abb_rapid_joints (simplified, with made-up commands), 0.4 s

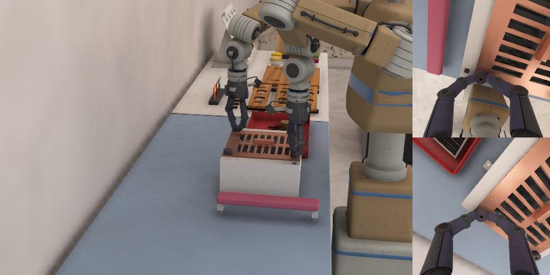R joints 99 -1 -113 67 -72 17 31, 446 -97 923, 0 0 -100, -62 78 0, 16, tips 0 -16 145, 0 17 145. L joints 113 -1 -119 123 -54 4 -42, 259 92 923, 0 0 -100, 32 -95 0, 16, tips 0 16 145, 0 -17 146. Torso joints 535. Base. Camera 225 1775 1576, 16 -93 -35, -99 -17 0
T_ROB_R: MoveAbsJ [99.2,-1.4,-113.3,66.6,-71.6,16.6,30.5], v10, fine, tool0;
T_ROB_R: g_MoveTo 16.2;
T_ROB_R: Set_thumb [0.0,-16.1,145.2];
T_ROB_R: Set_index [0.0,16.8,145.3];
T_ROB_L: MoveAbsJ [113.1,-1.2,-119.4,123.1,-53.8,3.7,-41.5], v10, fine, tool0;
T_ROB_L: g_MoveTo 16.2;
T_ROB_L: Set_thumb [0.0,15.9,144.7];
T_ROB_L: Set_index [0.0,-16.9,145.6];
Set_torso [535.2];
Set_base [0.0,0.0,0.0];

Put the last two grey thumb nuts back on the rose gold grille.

T_ROB_R: MoveAbsJ [98.8,-1.3,-112.7,66.1,-71.9,16.5,81.5], v10, fine, tool0;
T_ROB_R: g_MoveTo 1.4;
T_ROB_R: Set_thumb [0.0,11.5,130.9];
T_ROB_R: Set_index [0.0,-21.1,122.3];
T_ROB_L: MoveAbsJ [115.7,-2.6,-122.1,123.5,-49.8,4.0,-92.5], v30, fine, tool0;
T_ROB_L: g_MoveTo 1.4;
T_ROB_L: Set_thumb [0.0,-11.3,129.7];
T_ROB_L: Set_index [0.0,24.0,120.6];
Set_base [-0.1,0.0,0.0];
